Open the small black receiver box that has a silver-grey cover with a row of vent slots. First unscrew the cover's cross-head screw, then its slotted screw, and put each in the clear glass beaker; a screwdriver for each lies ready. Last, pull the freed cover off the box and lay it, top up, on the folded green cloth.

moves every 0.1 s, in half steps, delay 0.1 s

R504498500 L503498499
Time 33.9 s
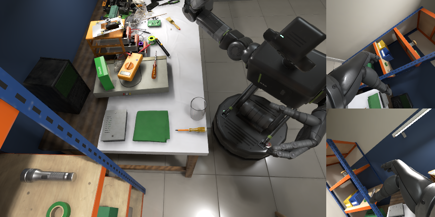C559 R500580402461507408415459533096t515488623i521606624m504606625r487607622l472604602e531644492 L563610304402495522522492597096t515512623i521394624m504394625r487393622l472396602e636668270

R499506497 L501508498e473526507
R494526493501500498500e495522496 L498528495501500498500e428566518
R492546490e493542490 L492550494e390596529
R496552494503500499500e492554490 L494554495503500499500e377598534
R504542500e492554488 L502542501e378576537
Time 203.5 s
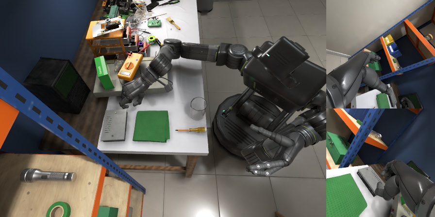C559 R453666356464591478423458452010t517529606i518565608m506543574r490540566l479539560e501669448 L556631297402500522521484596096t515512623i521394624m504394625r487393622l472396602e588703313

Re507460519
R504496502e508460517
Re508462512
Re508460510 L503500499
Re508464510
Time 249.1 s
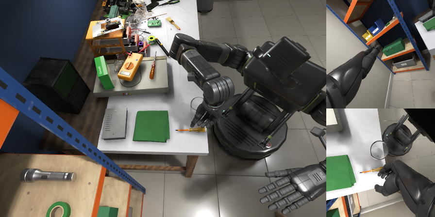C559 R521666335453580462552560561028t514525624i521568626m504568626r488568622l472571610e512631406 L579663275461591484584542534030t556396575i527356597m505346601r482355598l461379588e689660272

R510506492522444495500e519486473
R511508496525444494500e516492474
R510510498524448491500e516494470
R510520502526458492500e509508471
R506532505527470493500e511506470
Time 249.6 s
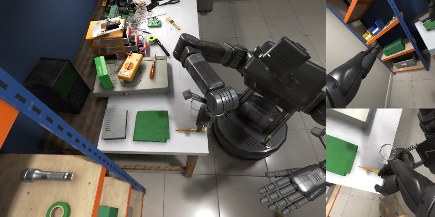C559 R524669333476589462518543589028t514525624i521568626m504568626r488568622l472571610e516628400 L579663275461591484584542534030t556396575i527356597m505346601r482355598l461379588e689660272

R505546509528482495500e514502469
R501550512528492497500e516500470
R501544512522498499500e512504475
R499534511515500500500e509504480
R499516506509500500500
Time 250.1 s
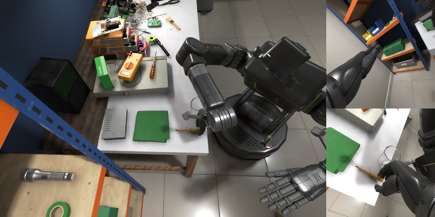C559 R526680335485597480505521598028t514525624i521568626m504568626r488568622l472571610e519629393 L579663275461591484584542534030t556396575i527356597m505346601r482355598l461379588e689660272

hold
hold
R501498503
hold
R500502504502500501500t501498500i500502500m500502500r500502500l500502500
R500506509504498502500
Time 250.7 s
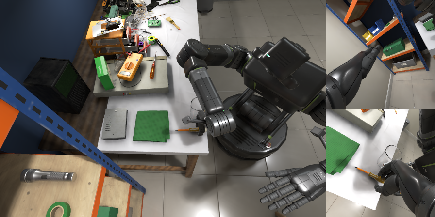C559 R526682335485598484505517598028t514525624i521568626m504568626r488568622l472571610e520629392 L579663275461591484584542534030t556396575i527356597m505346601r482355598l461379588e689660272

R501512512506498501500e504498495
R501518516511498501500e503502493
R501520516511500501500e504502491
R500524513511498501500e501510487
R499522506509498500500e500514485
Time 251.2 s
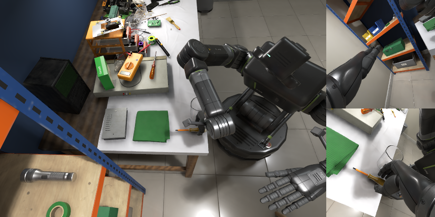C559 R526686338485598491504510599032t515523624i521570626m504570626r488570622l472573610e520629391 L579663275461591484584542534030t556396575i527356597m505346601r482355598l461379588e689660272

R500522504507500499500e500514485
R500518504504500500500
R500514504504500500500
R501508503
hold
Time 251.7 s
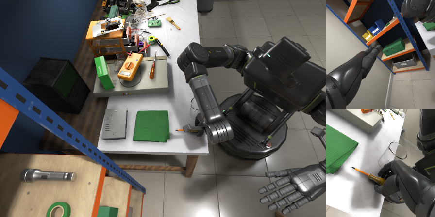C559 R526691339485599496503504600031t515523624i521570626m504569625r488570622l472573610e520631389 L579663275461591484584542534030t556396575i527356597m505346601r482355598l461379588e689660272

hold
R499502502t500503500i500496500m499499501r500497500l501498500
Rt500505500i500494500m499496501r500494500l501495500
R500500500i500494500
Rt500504500i500494499m500496500r500494500l500495500
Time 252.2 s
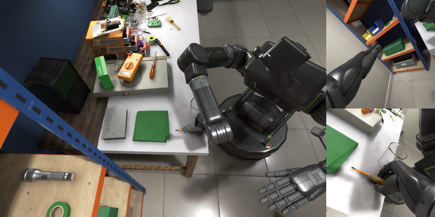C559 R526691339485599497504503600024t515527624i521565626m504567625r488566622l473569610e520631389 L579663275461591484584542534030t556396575i527356597m505346601r482355598l461379588e689660272

Rt500504500i500494500m500495500r500494500l500495500
Ri500495500r500494500l500495500
Rt499499500i500501500m500496501r500499499l500494500
Rt500510497i500495498m500499499r500498499l500494500
Rt502528490i500486495m501496498r500496499
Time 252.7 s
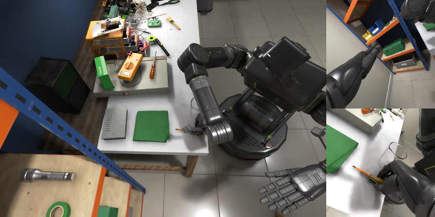C559 R526691339485599497504503600019t515527625i521561626m504561625r488561622l472561610e520631388 L579663275461591484584542534030t556396575i527356597m505346601r482355598l461379588e689660272

Rt505542479i499477490m501491495r500495498
Rt505544476i499475488m501489495r501493497
Ri498474488m500488495r501492497
Ri498473487r501493497
hold
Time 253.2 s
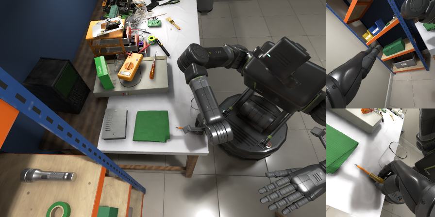C559 R526691339485599497504504600013t517532623i520561625m504561624r488559621l473558610e520631388 L579663275461591484584542534030t556396575i527356597m505346601r482355598l461379588e689660272

Ri499472487
hold
hold
R500488500496500500500
R500476496491500500500
R500458491482502501500e505476518
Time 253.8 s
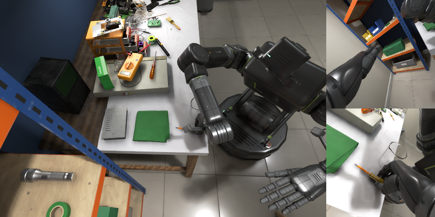C559 R526690339485599495504505600013t518532623i522561626m504561624r488559621l473558610e520631389 L579663275461591484584542534030t556396575i527356597m505346601r482355598l461379588e689660272

R501444489476502500500t502542477r500495498
R499430488467504500500
R495428487462506500500
R478442486460516506500e494478543
R458462485461526513500e493484541
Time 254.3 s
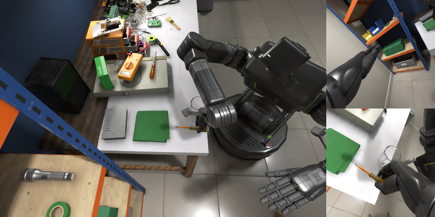C559 R525676334483595472507530595013t518532624i521561626m504561624r487559621l473558610e520625396 L579663275461591484584542534030t556396575i527356597m505346601r482355598l461379588e689660272

R440480486461536518500e490492537
R429488487460544519500t501541477r501494498e485498537
R423492491461546518500e484502535
R421490495461548518500e482506534
R421490499460548515500e474522534
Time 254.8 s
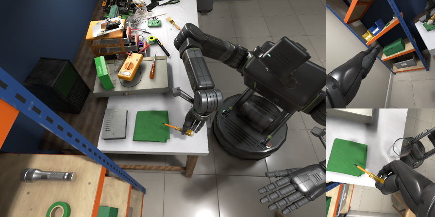C559 R508671330457578454529560574014t517532623i521561626m504561625r488560621l473558610e518622406 L579663275461591484584542534030t556396575i527356597m505346601r482355598l461379588e689660272

R420488501460548515500e469532534
R421488506459546512500e466540537
R421486510459546512500e472532538
R423484515458546510500
R422482517456546509500
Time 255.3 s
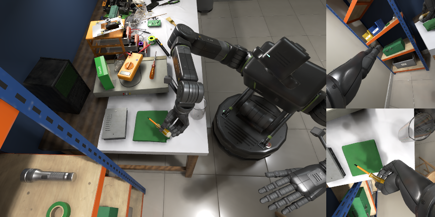C559 R487668331430555454543583534014t517532623i521561626m504561625r488560621l473558610e511629416 L579663275461591484584542534030t556396575i527356597m505346601r482355598l461379588e689660272

R422484522457546507500
R423484524455544506500t500541478i498471486
R424484527454542505500e488518545
R425482530451542506500e492514547
R428480533452540504500e491520544
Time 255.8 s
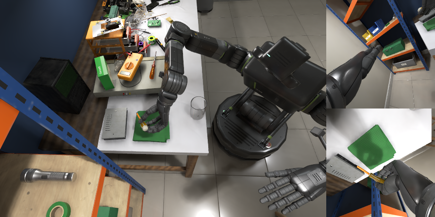C559 R467663336412536468542589484014t516532623i521561626m504561625r488560621l473558610e507633427 L579663275461591484584542534030t556396575i527356597m505346601r482355598l461379588e689660272

R429478536450540504500e490526546
R430480538448536503500e490528546
R432478539448534503500
R436478544446532502500
R436480548445532501500
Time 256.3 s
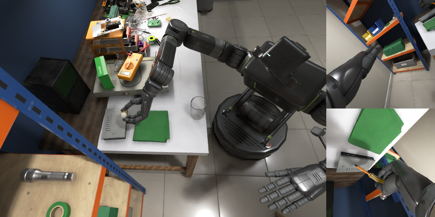C559 R449658346404523485527572436014t516532623i521561626m504561625r488560621l473558610e506638439 L579663275461591484584542534030t556396575i527356597m505346601r482355598l461379588e689660272

R439482551445528501500
R440482554443526500500
R446482557442522498500
R452486557442518498500
R465500548454512499500
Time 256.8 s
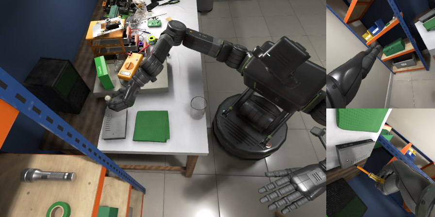C559 R434654359402520497509532406014t516532623i521561626m504561625r488560621l473558610e505648452 L579663275461591484584542534030t556396575i527356597m505346601r482355598l461379588e689660272

R479516532471508500500e505522527
R491522516487504500500e502512514
R500518504496502500500
hold
R502502501
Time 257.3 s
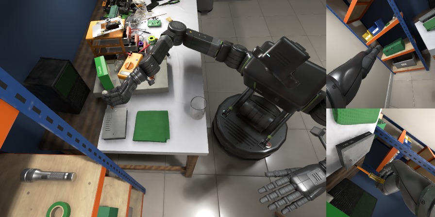C559 R430658365402520499504515401014t516532623i521561626m504561625r488560621l473558610e506654459 L579663275461591484584542534030t556396575i527356597m505346601r482355598l461379588e689660272

Rt499541478m501487494r501493497
hold
hold
R504500502500500496500
R504504500499500493500
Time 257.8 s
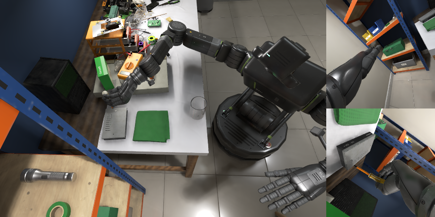C559 R430658365402520499504515401014t515532624i521560626m504561625r488560621l473558610e506655459 L579663275461591484584542534030t556396575i527356597m505346601r482355598l461379588e689660272

R504506500500500491500
R504506500500502491500
R504504502
R502500501
hold
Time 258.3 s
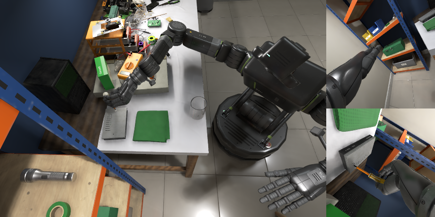C559 R430661365403526500504514401014t515532624i521560626m504561625r488560621l473558610e506654459 L579663275461591484584542534030t556396575i527356597m505346601r482355598l461379588e689660272

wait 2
R503498499
R502498496
R502500496
hold
R502504501
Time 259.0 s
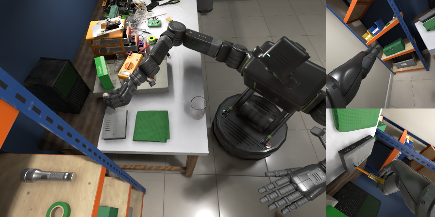C559 R430661364403526500504514401014t515532624i521560626m504561625r488560621l473558610e506654458 L579663275461591484584542534030t556396575i527356597m505346601r482355598l461379588e689660272

R502508501
R502508501
hold
hold
hold
hold
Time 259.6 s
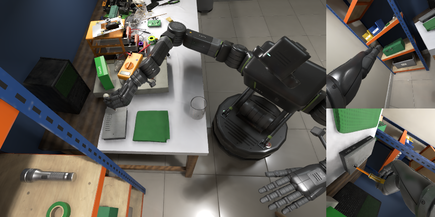C559 R431662364403525500504514401014t515532624i521560626m504561625r488561622l473558610e506655458 L579663275461591484584542534030t556396575i527356597m505346601r482355598l461379588e689660272

R502504505501482498500
R503504508503464499500t502541479i499472486
R500504513501456498500
R499502513501458498500
R499498508498470499500
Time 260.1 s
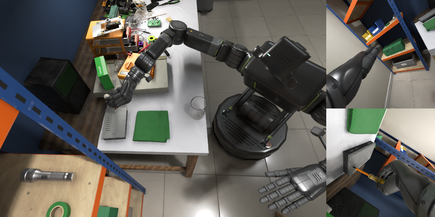C559 R431663364406526479526515404014t514531624i520559625m504561625r488561622l473558610e507656462 L579663275461591484584542534030t556396575i527356597m505346601r482355598l461379588e689660272

hold
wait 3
Rt504542478
hold
R504496502
hold
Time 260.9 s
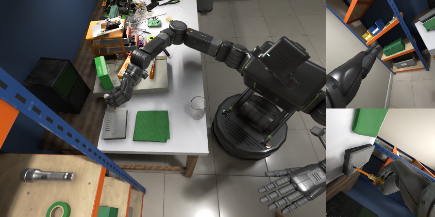C559 R431662364408526470535514407014t514531624i521559625m504561625r488561622l473558610e508657464 L579663275461591484584542534030t556396575i527356597m505346601r482355598l461379588e689660272

hold
R503496499
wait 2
R502494501
R502490501
R503488499499504502500
R503488499497508501500
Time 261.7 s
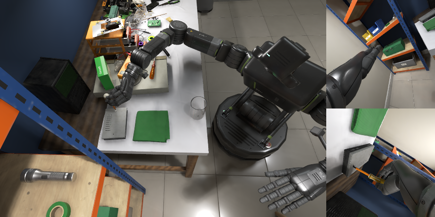C559 R431661364408526470534514407014t515531624i521559625m504561625r488561621l473558610e508657464 L579663275461591484584542534030t556396575i527356597m505346601r482355598l461379588e689660272

R503492499497516501500
R503494499496522498500
R502496496494526499500
R502498496494526499500
R501498498494526499500
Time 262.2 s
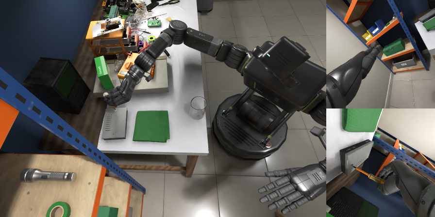C559 R431661364405526484519511402014t515531624i521559625m504561625r488561621l473558610e507656463 L579663275461591484584542534030t556396575i527356597m505346601r482355598l461379588e689660272

R501496498494526499500
R501496498496522500500
R501498498496518500500
hold
hold
